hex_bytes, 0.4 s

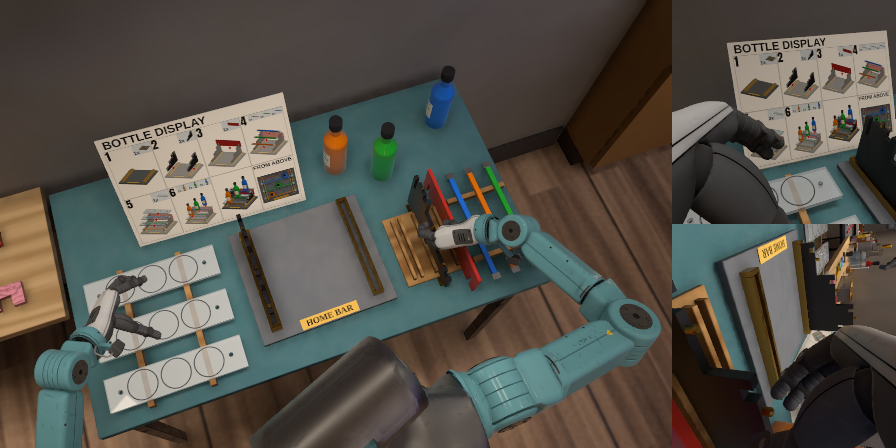R 244 1374 556, -21 76 61, -94 0 -33, 32, tips 15 24 125, 21 70 125, 4 71 125. L -359 1252 333, 60 77 23, 36 0 -93, 96, tips 15 12 123, 21 -106 124, 4 -106 125. Base. Camera 1493, 1 93 38, 100 -1 0

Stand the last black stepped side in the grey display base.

80780B9CC800800800ACD800800800800800800800800800800800800800800800000800800800800800800800800800800800800
